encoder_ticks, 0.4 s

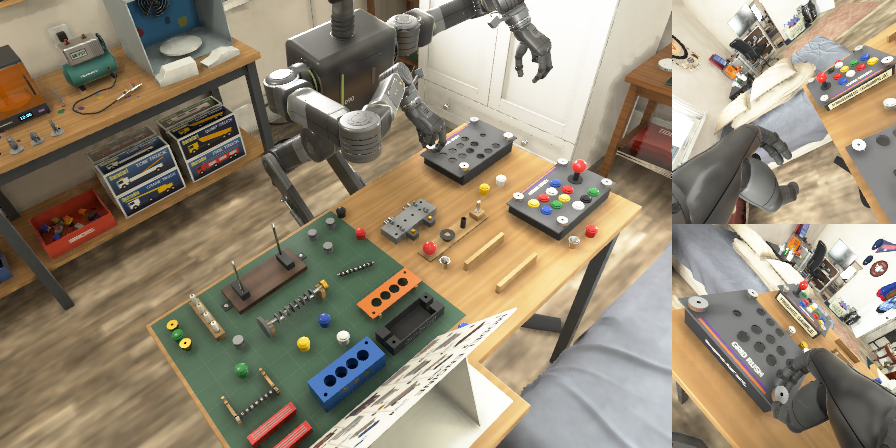R joints 101 5 -93 130 55 -98 108, 323 71 868, 0 0 -100, 96 27 0, 17, tips 15 30 124, 24 62 125, 7 62 126, -10 43 56, -22 42 51. L joints 91 88 -56 127 78 -87 47, 407 381 993, 0 0 -100, -99 -16 0, 32, tips 15 -23 124, 24 -70 125, 6 -70 126, -10 -40 66, -21 -39 60. Torso joints 195. Base. Camera 1110 -812 1735, -59 39 -70, 63 77 -10
3202,2108,991,3526,2677,932,3276,17,15,30,124,24,62,125,7,62,126,-10,43,56,-22,42,51,3083,3050,1411,3496,2940,1062,2579,32,15,-23,124,24,-70,125,6,-70,126,-10,-40,66,-21,-39,60,195,0,0,2048

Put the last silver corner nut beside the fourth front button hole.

3252,2018,958,3458,2787,848,3525,2,17,47,118,23,53,122,6,54,122,-10,42,56,-22,42,51,3083,3051,1411,3495,2941,1064,2578,32,15,-24,124,24,-69,125,6,-70,126,-10,-40,66,-21,-39,60,195,0,0,2048
